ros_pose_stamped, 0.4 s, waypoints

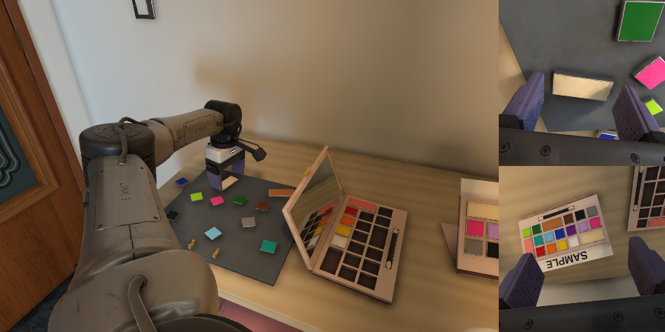R 515 -51 1088, 0 0 -100, 0 100 0, 94. L 603 529 820, 0 0 -100, -97 26 0, 77. Base. Camera 11 182 1290, 76 36 -54, 41 -91 -3
right_pose: {position: {x: 0.5154, y: -0.0512, z: 1.0877}, orientation: {x: 0.000, y: 1.000, z: 0.000, w: 0.000}}
right_gripper: {position: 0.0940}
left_pose: {position: {x: 0.6031, y: 0.5285, z: 0.8195}, orientation: {x: 0.608, y: -0.794, z: 0.001, w: 0.001}}
left_gripper: {position: 0.0769}
base: {forward: 0.0000, left: 0.0000, turn_left: 0.000}

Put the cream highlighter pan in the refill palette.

right_pose: {position: {x: 0.5153, y: -0.0514, z: 1.0878}, orientation: {x: 0.000, y: 1.000, z: 0.000, w: 0.000}}
left_pose: {position: {x: 0.6030, y: 0.5279, z: 0.8061}, orientation: {x: 0.608, y: -0.794, z: 0.001, w: 0.001}}
left_gripper: {position: 0.0369}
base: {forward: -0.0001, left: 0.0000, turn_left: 0.000}
